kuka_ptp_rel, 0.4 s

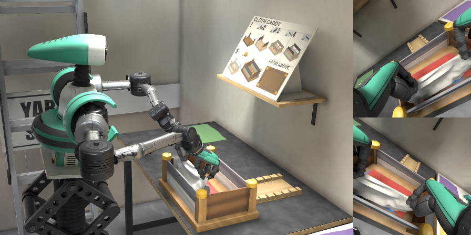R joints 100 106 -94 131 -102 55 -150, 404 -359 957, -3 12 -99, 100 1 -3, 0, tips 12 45 120, 22 41 122, 5 57 122, -10 43 56, -22 42 51. L joints 100 -4 -93 96 56 -89 105, 403 -194 957, -3 -11 -99, -100 0 3, 0, tips 16 -34 123, 22 -42 123, 4 -44 124, -10 -43 56, -22 -42 51. Torso joints 242. Base. Camera -202 -1566 1660, 36 87 -34, 93 -37 2

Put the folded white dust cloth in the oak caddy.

R: PTP_REL {A1 -1.41, A2 -3.87, A3 -2.08, A4 -3.36, A5 -1.88, A6 -2.23, A7 1.17}
R: GRIP(0.4)
L: PTP_REL {A1 -3.49, A2 0.48, A3 -0.14, A4 -2.70, A5 -2.79, A6 1.72, A7 -2.54}
SET_torso({t1 1.8})
